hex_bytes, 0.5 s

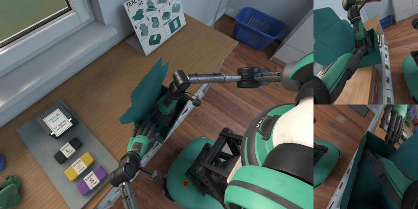R 89 728 334, 22 95 20, -71 30 -64, 26, tips 56 104 74, 27 144 96, 2 146 108, -18 145 97, -40 123 85. L -19 704 156, 16 98 12, -22 15 -96, 29, tips 55 -104 74, 26 -144 97, 3 -152 104, -19 -143 100, -40 -123 86. Base. Camera 1545, 3 89 46, 100 -3 0

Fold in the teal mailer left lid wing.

7084519018F57F87E2B1A8008008008008008008198667A17FD7FA8078008008008496F87D88076957C0B038008008008018088288087FD7FF80A7D57D4800800800800800800
